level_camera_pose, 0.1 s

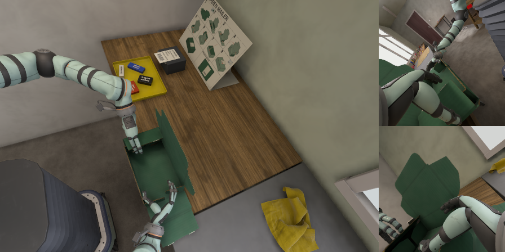R -9 706 165, -38 2 93, 92 -13 38, 76, tips 19 -8 101, 18 79 105, 4 81 106. L -112 680 326, 10 99 -6, -43 10 90, 81, tips 13 4 105, 18 -86 105, 4 -93 103. Base. Camera 1557, 12 85 51, 99 -14 0
R498676291462502593592487538076t500500500i500500500m500500500 L472670332510599494457510590081t500500500i500500500m500500500 B500500500

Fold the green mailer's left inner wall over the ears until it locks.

R498679291462500593592487538078t489497498m496497500 L479670327507600496445507583076t500501500i500502501m500509503
